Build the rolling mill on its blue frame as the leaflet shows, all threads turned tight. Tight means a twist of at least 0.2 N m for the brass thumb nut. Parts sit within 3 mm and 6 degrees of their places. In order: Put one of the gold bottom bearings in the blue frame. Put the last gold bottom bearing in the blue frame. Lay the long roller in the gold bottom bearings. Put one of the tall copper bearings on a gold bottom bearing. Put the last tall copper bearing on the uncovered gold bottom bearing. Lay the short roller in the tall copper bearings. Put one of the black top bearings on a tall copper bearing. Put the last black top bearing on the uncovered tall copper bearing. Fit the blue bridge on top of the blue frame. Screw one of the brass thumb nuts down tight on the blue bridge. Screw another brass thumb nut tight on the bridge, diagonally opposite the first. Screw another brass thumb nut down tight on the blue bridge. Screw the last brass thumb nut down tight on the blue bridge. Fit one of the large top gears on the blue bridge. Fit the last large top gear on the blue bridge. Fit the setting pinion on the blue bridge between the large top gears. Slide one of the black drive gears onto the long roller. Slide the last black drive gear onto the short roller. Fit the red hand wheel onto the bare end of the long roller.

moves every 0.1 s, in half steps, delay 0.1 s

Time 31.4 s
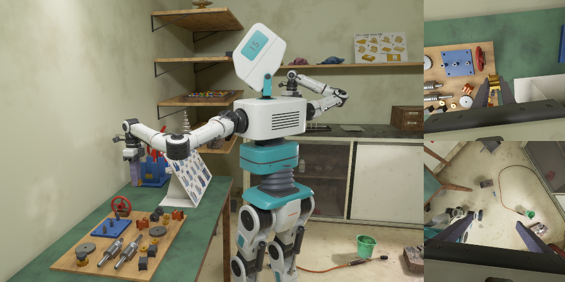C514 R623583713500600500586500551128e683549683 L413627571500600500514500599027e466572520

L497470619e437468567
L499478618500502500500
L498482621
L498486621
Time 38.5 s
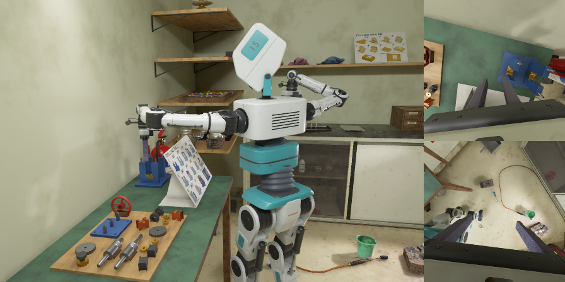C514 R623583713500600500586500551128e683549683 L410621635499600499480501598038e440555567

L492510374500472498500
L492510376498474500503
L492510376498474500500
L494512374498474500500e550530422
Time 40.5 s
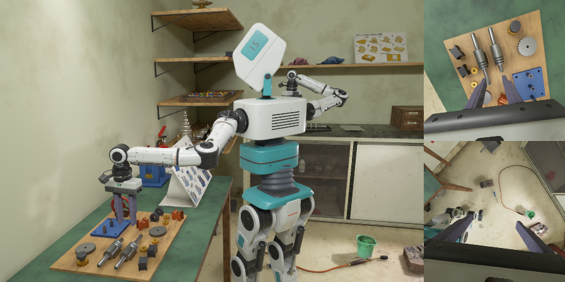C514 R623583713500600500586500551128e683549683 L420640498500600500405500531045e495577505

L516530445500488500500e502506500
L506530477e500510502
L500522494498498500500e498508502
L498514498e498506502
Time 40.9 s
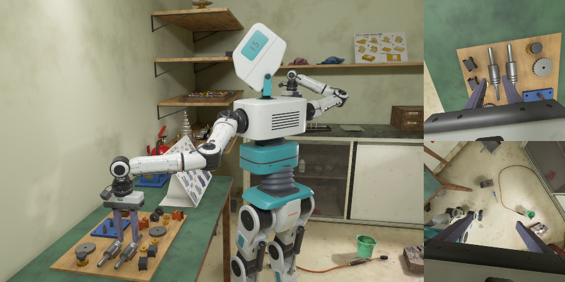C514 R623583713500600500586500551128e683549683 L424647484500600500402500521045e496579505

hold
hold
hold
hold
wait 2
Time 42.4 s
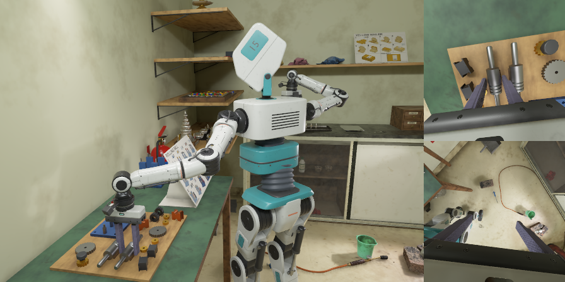C514 R623583713500600500586500551128e683549683 L424660484500600500402500520045e495583506

hold
L500498500500500500460
L500498500500500500460
L500500500500500500460
L500500500500500500460
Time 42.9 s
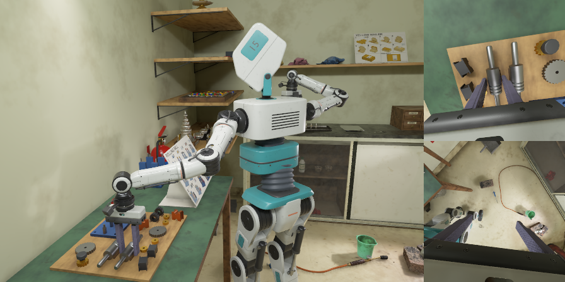C514 R623583713500600500586500551128e683549683 L424660484500600500402500520035e495583506

L500500500500500500490
L500500500500500500490
L500500500500500500490
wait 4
L500478500
L500458506e508490495
L495448537
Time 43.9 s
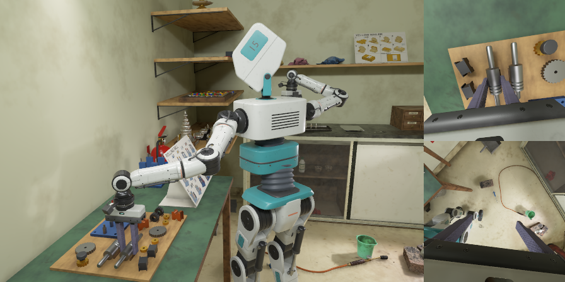C514 R622583713500600500586500551128e683549683 L424656485500600500402500520035e496582506

L492444573
L488446599
L489452611e494498500
L487454615e484502505
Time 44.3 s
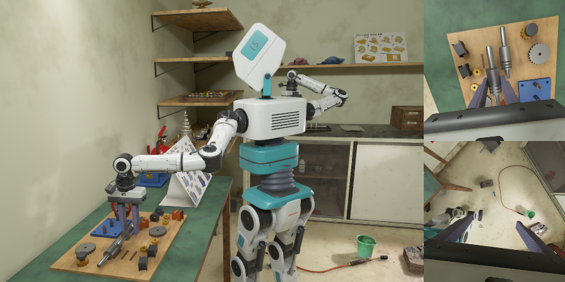C514 R623583713500600500586500551128e683549683 L422647501500600499402500520035e498580505

L485452616e474484504
L485452618e466466503
L487454619e455474510
L487454619
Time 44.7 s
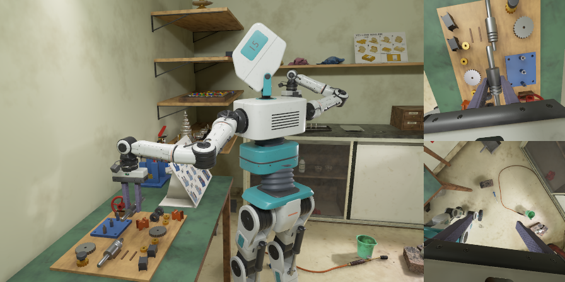C514 R623583713500600500586500551128e683549683 L419636530500600499402500520035e490576506

L485456620e443468519
L487458619
L489462619
L489464619
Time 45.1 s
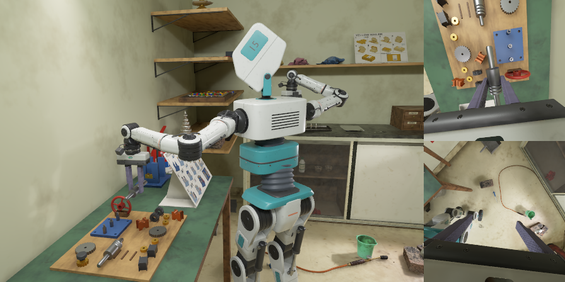C514 R623583713500600500586500551128e683549683 L416628556500600499402500520035e476569512

L490466621e432488548
L490468621e428488558
L490470621e429484566
L492472621
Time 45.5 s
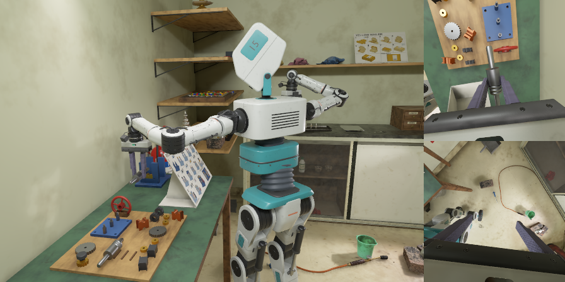C514 R623583713500600500586500551128e683549683 L414622583501600499402501520035e460566525

L492472621502498502500
L494476623
L494478623
L494480623
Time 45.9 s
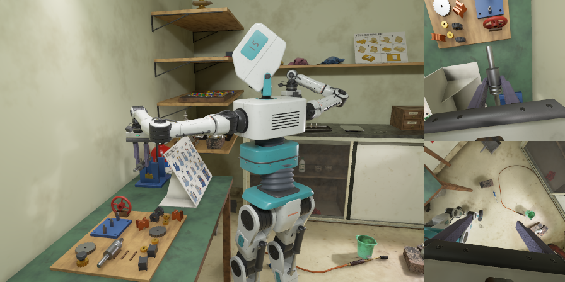C514 R623583713500600500586500551128e683549683 L413618607500600500402500519035e449561539

L496484623
L498486625e472472607
L500488624e481470612
L498490625
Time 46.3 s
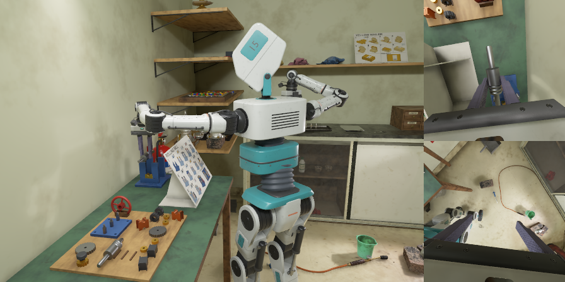C514 R622583713500600500586500551128e683549683 L412616635501600500402501519035e441556563

L500494622
L501496618
L502498606
L500506572
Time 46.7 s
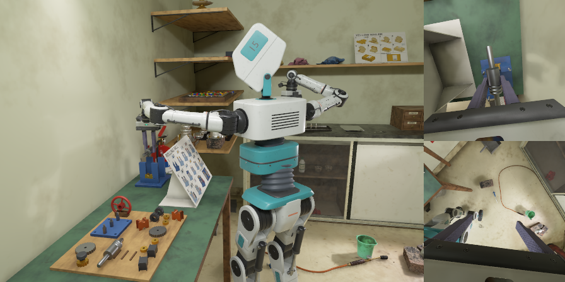C514 R623583713500600500586500551128e683549683 L412616664501600500402501519035e441553595

L499516534
L497516508
L498508498
L500500498
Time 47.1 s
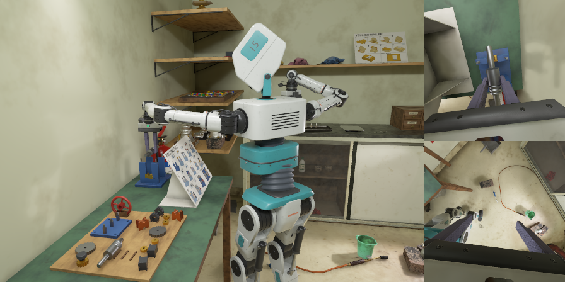C514 R622583713500600500586500551128e683549683 L411620669500600500402500519035e443554600

hold
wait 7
L502492500
hold
hold
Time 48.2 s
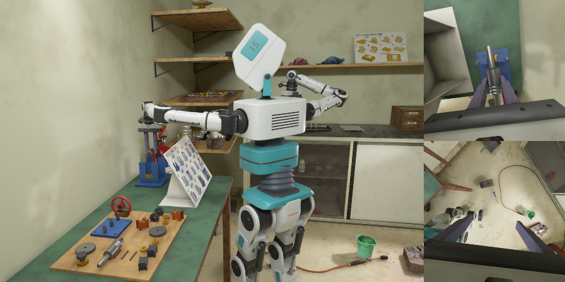C514 R623583713500600500586500551128e683549683 L412620669500600500402500519035e442554600

hold
L500512500500498500500
L500530500498498500500
L500546500
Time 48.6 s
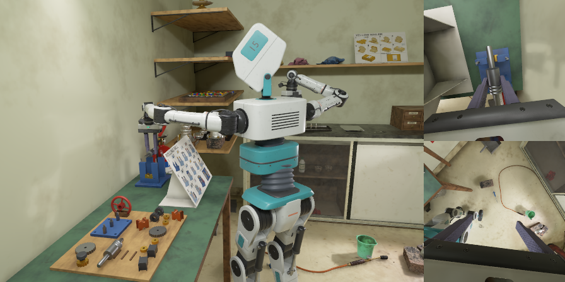C514 R623583713500600500586500551128e683549683 L411624669500600500402500518035e443556600

L500554502
L500560500
L500562498
L502560498
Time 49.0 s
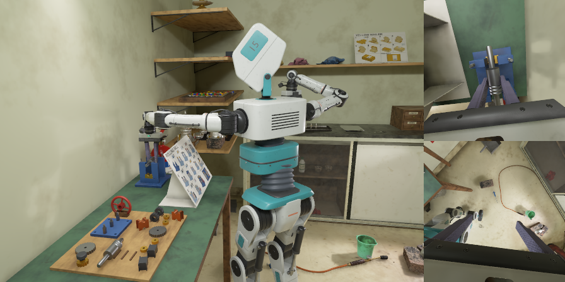C514 R623583713500600500586500551128e683549683 L411638669500600499402500518035e443562601

L502556500
L500538500
L500522500
L500512500
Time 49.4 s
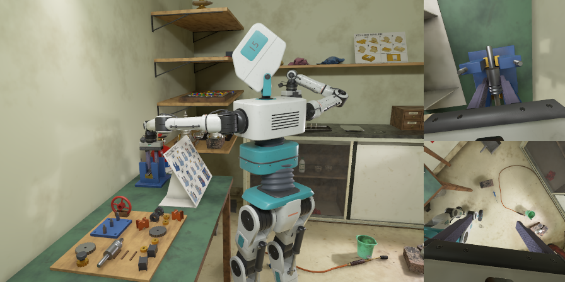C514 R622583713500600500586500551128e683549683 L411648669500600499402500518035e443566603

L502508500
hold
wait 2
L500496500
hold
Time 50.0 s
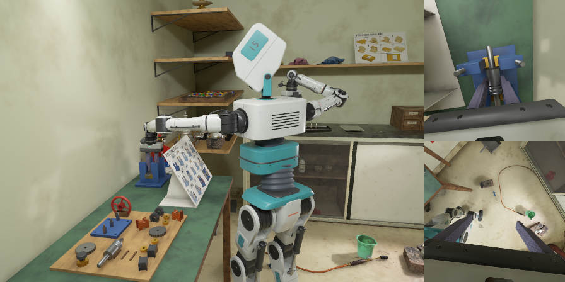C514 R623583713500600500586500551128e683549683 L411649669500600500402500518035e443567603

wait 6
L500500500500500500513
hold
hold
hold
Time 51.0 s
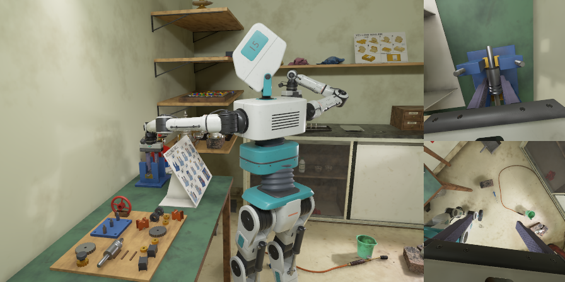C514 R623583713500600500586500551128e683549683 L411649669500600500402500518048e443567603

hold
hold
L500496498
L500478498
L500454498
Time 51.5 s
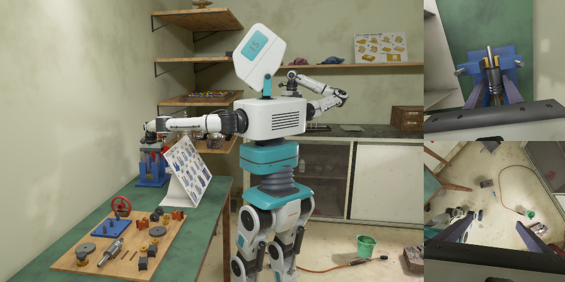C514 R623583713500600500586500551128e683549683 L411647669500600500402500518048e443566603

L500422498
L499402492
L494406474500504500500
L490422451500508500500
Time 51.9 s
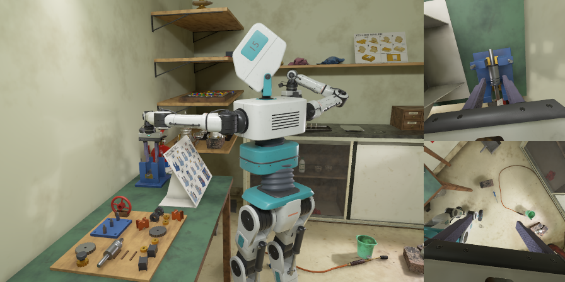C514 R623583713500600500586500551128e683549683 L411631667500600500402500519048e442560600

L486438421498512498500
L486454397498516498500
L493474382500518498500
L500490376500518498497
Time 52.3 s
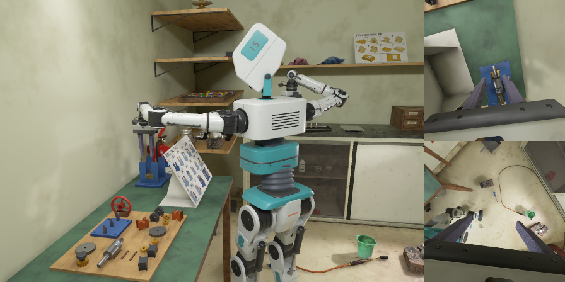C514 R623583713500600500586500551128e683549683 L408618645500600500405500531048e439555577

L504498375500516498500
L504500377500516498500
L506502375498518498500
L508504375498518498500
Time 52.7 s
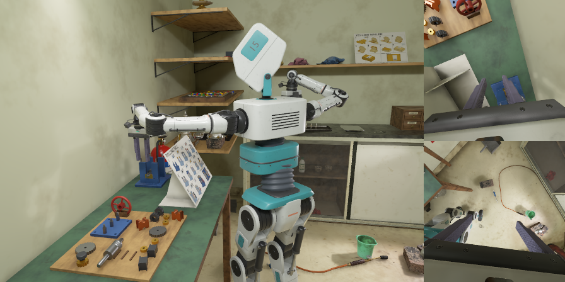C514 R623583713500600500586500551128e683549683 L409618617500600500410500543045e444559551

L510508377498518500500
L512514377498518500500
L514518378500518498500e561530415
L518524378500518498500
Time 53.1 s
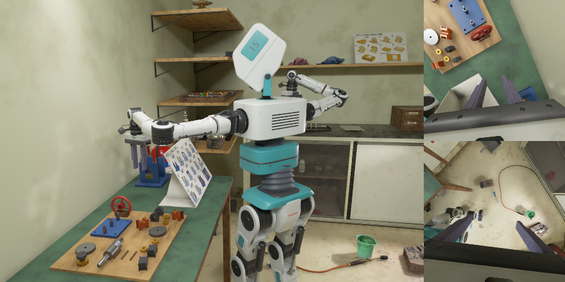C514 R623583713500600500586500551128e683549683 L412621590500600500417500555045e456564530

L523530382500518498500
L523534382498516500500
L525538386498516500500e579520440
L529544387500518498497e582524447
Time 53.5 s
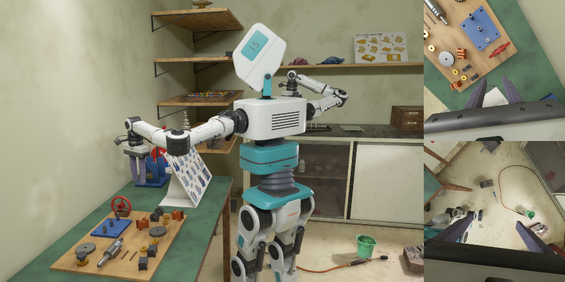C514 R623583713500600500586500551128e683549683 L416627567500600500423500564045e468568517

L531546389500518498500e581516455
L529546389500518500500e581510461
L530544393498516500500e574508470
L527542410498514500500e563510479
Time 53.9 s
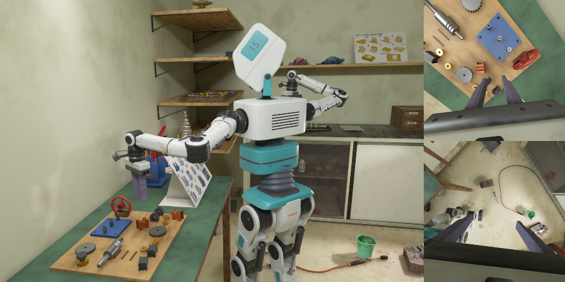C514 R623583713500600500586500551128e683549683 L424638539501600500434500575042e491573505

L515540443500510500500
L506536473500504500500
L501526492
L500514500
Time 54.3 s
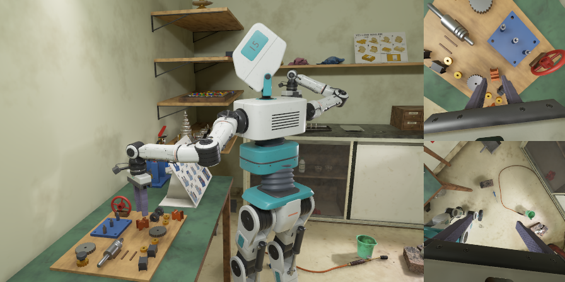C514 R623583713500600500586500551128e683549683 L426646531501600500437500578042e496574504

L500506500
hold
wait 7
L500502502
L498502502
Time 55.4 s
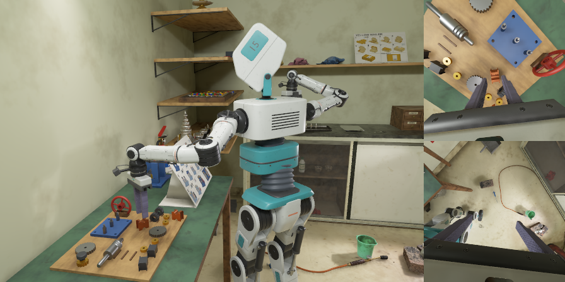C514 R623583713500600500586500551128e683549683 L426647531500600500437500578042e496574504

hold
hold
L500502500
L498520500500502502500
L496536500
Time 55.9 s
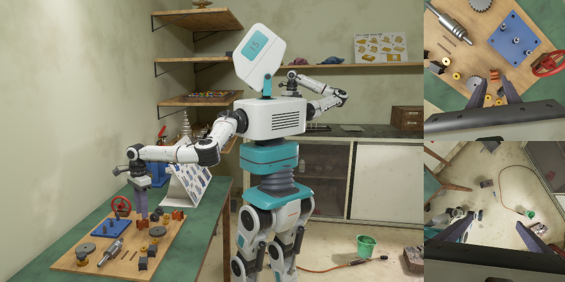C514 R623583713500600500586500551128e683549683 L426648531500600500437500578042e495575504

L496540500
L498536500e496516504
L500522500
hold
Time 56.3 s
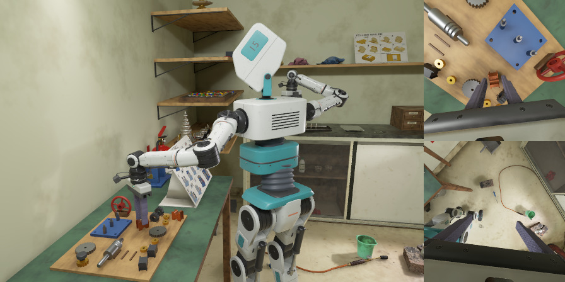C514 R623583713500600500586500551128e683549683 L425656531500600500438500578042e495577505

hold
L500500500500500500460
L500500500500500500460
L500500500500500500460
hold
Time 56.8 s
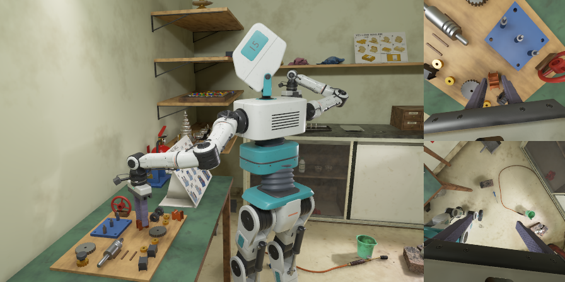C514 R623583713500600500586500551128e683549683 L425656531500600500438500578042e495577505

L500500500500500500474
hold
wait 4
L500478500
L498454504500502500500
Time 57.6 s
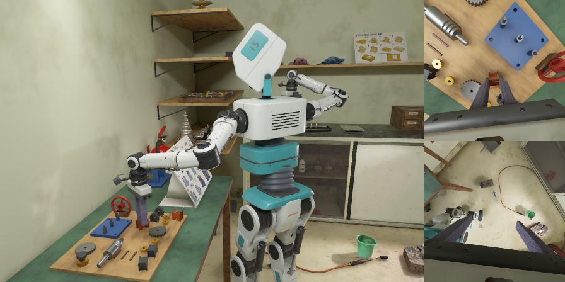C514 R623583713500600500586500551128e683549683 L425655531500600500438500578027e495576505

L494442531500508500500
L489436559500514500500e469490509
L482430582500518500500e451490516
L479428594500520500500e438486523
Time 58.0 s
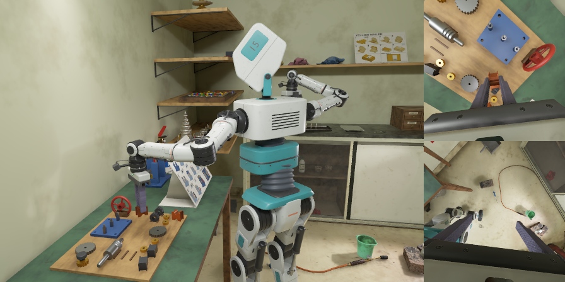C514 R623583713500600500586500551128e683549683 L423641543499600500446500584027e489573506

L482432602500522500500e430484530
L482436606500524500500e425484538
L482444608500524500500e421484546
L483450612502522500500e424484552
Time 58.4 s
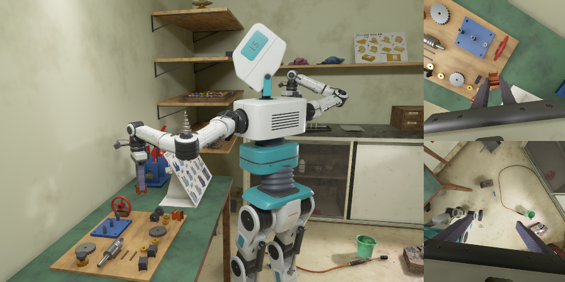C514 R623583713500600500586500551128e683549683 L419628563500600499459500591027e477570512

L485460616502522500500e423482562
L485466618502522500500
L487472619500522500500
L486474622500522500500
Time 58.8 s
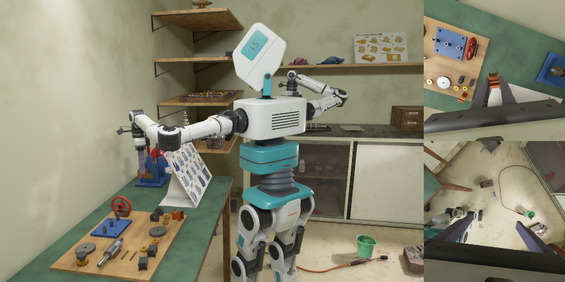C514 R623583713500600500586500551128e683549683 L416619592500600500478500597027e456564530

L486476622502524500500
L487474619502524502500
L487474619500522502500
L488476621500522500500
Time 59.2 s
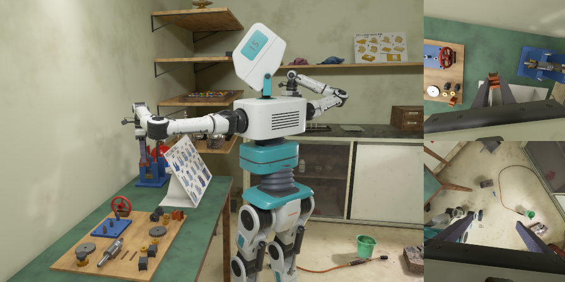C514 R623583713500600500586500551128e683549683 L413614618500600499495501600027e443558552

L488482621502522500500
L487488619502522502500
L487498615502522502500e493478611
L488508605502520502500
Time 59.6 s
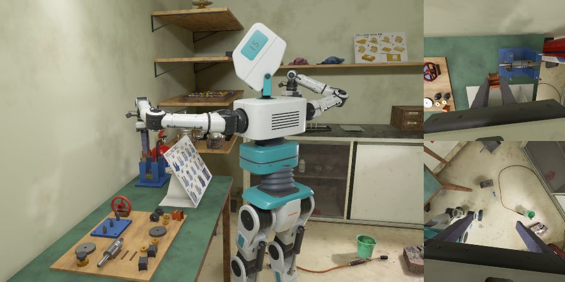C514 R623583713500600500586500551128e683549683 L410612645501600499512500599027e439554577

L492516571502514502500
L495524533500506502500
L495522508
L498514502
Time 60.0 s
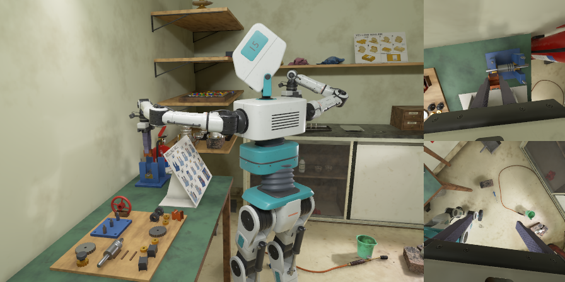C514 R623583713500600500586500551128e683549683 L409616655500600500519500598027e440554588

hold
hold
hold
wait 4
L500512498
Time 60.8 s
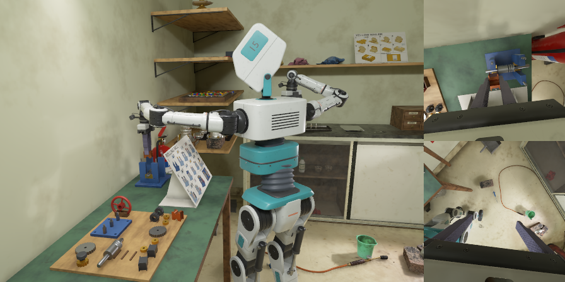C514 R623583713500600500586500551128e683549683 L409617655500600500519500598027e440555588

L498528498500500502500
L498532498
L500528500
L500520500
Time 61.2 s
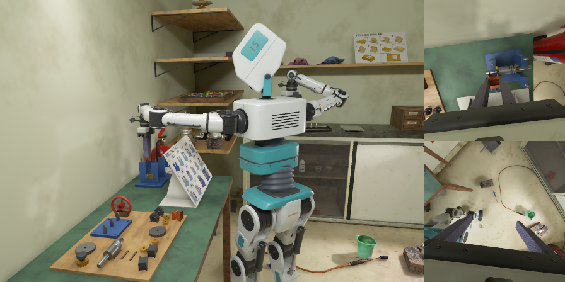C514 R623583713500600500586500551128e683549683 L408623655499600500519500598027e440557587

L500514500
L500520500
L500530500
L500546500
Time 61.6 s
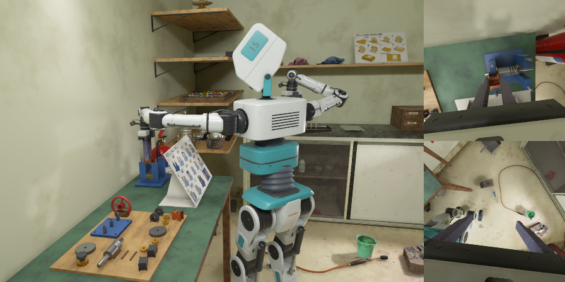C514 R623583713500600500586500551128e683549683 L408628655499600500519500598027e439559587

L500558500
L500552500
L500536500
L502522500
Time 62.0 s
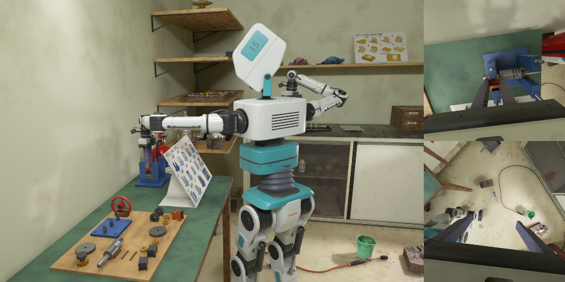C514 R623583713500600500586500551128e683549683 L408638655500600500519500598027e440562587

L500514500
L500506500
hold
hold
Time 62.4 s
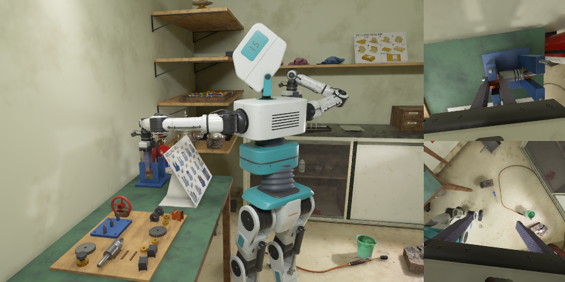C514 R623583713500600500586500551128e683549683 L409642655499600500519500598027e440564588

L500500500
hold
hold
hold
L500498500
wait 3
L500500500500500500510
L500500500500500500508
hold
hold
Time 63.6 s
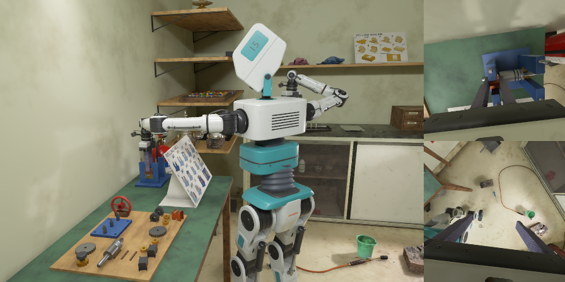C514 R623583713500600500586500551128e683549683 L408642655499600500519500598037e440564588

L500496500
L500478500
L500458496
L503444486
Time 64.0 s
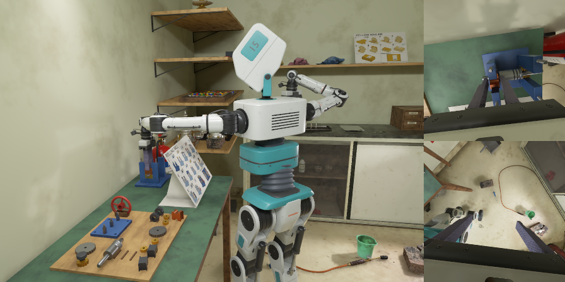C514 R623583713500600500586500551128e683549683 L408637655499600500519500598035e439562587

L504440470500502500500
L505446435500504498500
L508456405500506496503
L511462389500506496500
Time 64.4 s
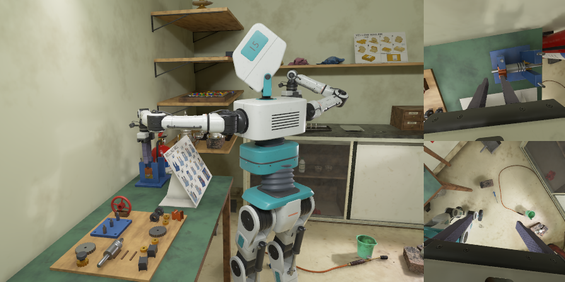C514 R623583713500600500586500551128e683549683 L409626645500600500521500598035e439559578

L513466383498506496500
L512472379498508494500
L512482377498508494500
L512492375498508494500
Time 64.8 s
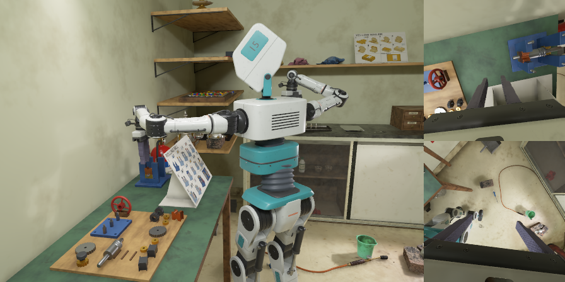C514 R623583713500600500586500551128e683549683 L412619615502600500527500596038e444560549

L512498375496506494500
L512502377496506494500
L514504376497508492503e554520423
L522504378497508492500e559526429
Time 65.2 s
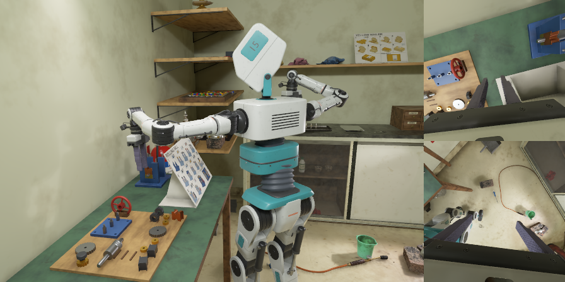C514 R623583713500600500586500551128e683549683 L415619588506600498532500595038e455563530

L533506383498506494500e565510429
L554508391498508494500e578484426
Re500500500 L574508402496508494500e587458431
L592508422498508494500e593448438
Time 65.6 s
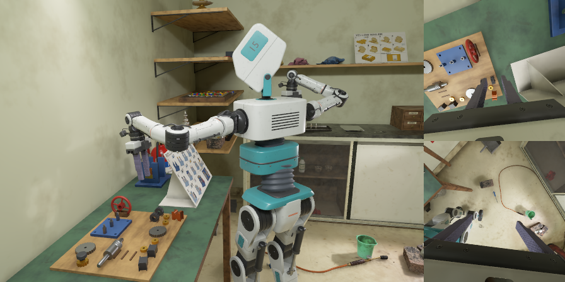C514 R623583713500600500586500551128e683549683 L427621563510599496537500593041e473561514

L604510440497508492500e594464448
L609512453497506492500e591486459
L603518462498506494500e591498465
L582534471500504494500e571502478
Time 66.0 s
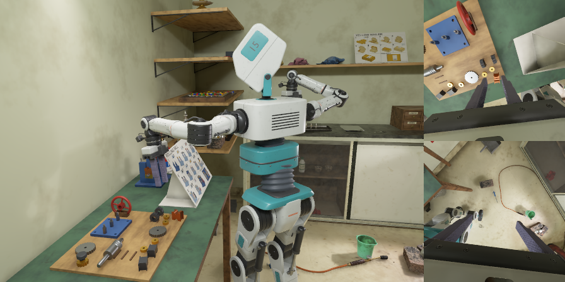C514 R623583713500600500586500551128e683549683 L450624552513599493542501591041e494556504

L559554479500502494500e549508486
L531576487e522512494
L516586495e504514498
L508572497e494516500
